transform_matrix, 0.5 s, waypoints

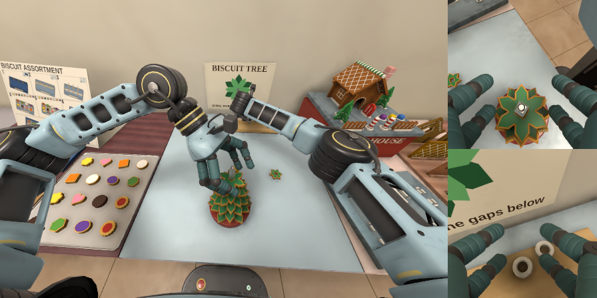R 748 -93 66, 75 -28 -60, -35 -94 0, 35, tips 19 -26 131, 19 26 131, -19 26 131, -19 -25 131. L 312 -11 180, -31 -60 -74, -88 47 -1, 58, tips 19 37 131, 19 -37 131, -19 -37 131, -19 37 131. Base. Head 3 47. Camera 134 5 460, 68 4 -73, 5 -100 0
right matrix: 0.562 -0.346 0.751 0.748 -0.206 -0.938 -0.278 -0.093 0.801 0.002 -0.598 0.066; gripper: 0.035; thumb: 0.019 -0.026 0.131; index: 0.019 0.026 0.131; middle: -0.019 0.026 0.131; ring: -0.019 -0.025 0.131
left matrix: -0.350 -0.883 -0.312 0.312 -0.652 0.469 -0.596 -0.011 0.672 -0.005 -0.740 0.180; gripper: 0.058; thumb: 0.019 0.037 0.131; index: 0.019 -0.037 0.131; middle: -0.019 -0.037 0.131; ring: -0.019 0.037 0.131
base: 0.000 0.000 0.000
head: 0.052 0.820

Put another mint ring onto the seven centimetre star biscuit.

right matrix: 0.562 -0.346 0.751 0.747 -0.205 -0.938 -0.278 -0.093 0.801 0.002 -0.598 0.045; middle: -0.019 0.025 0.131
left matrix: -0.349 -0.883 -0.313 0.312 -0.658 0.469 -0.590 -0.013 0.668 0.000 -0.745 0.218; gripper: 0.059; thumb: 0.019 0.038 0.131; index: 0.019 -0.038 0.131
head: 0.055 0.820
